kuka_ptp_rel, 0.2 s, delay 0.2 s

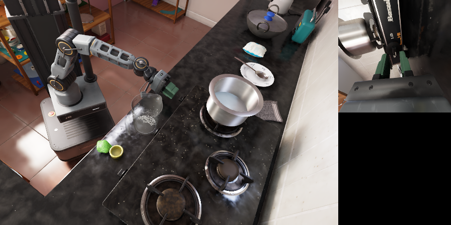R joints -45 19 80 -69 16 -19, 554 421 913, 85 47 -25, -21 -13 -97, 26. Torso joints 127. Base. Camera 1022 30 1577, -46 39 -80, 48 86 14

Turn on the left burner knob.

PTP_REL {A1 0.40, A2 2.50, A3 -3.18, A4 2.73, A5 -0.06, A6 -2.90}
